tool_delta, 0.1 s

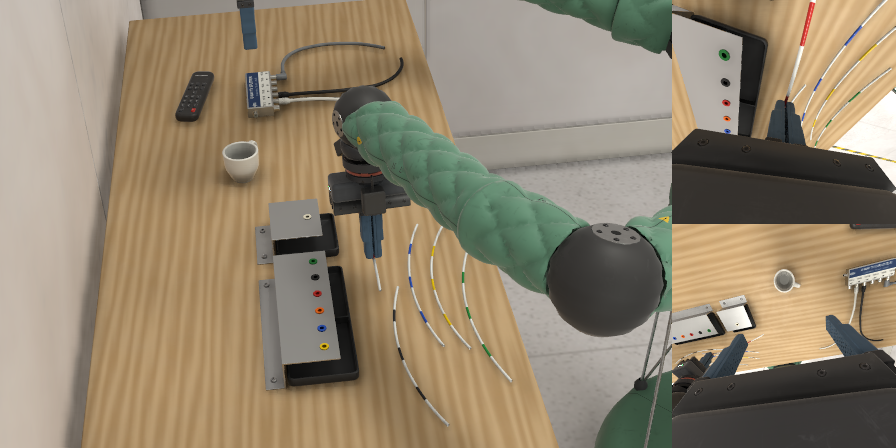R -178 802 1623, 0 100 0, -10 0 100, 110. L 5 1014 1302, 2 99 -15, 99 0 17, 2. Camera 1101, -3 60 80, 100 5 0

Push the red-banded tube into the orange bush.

R501499501 L486487474499520495498
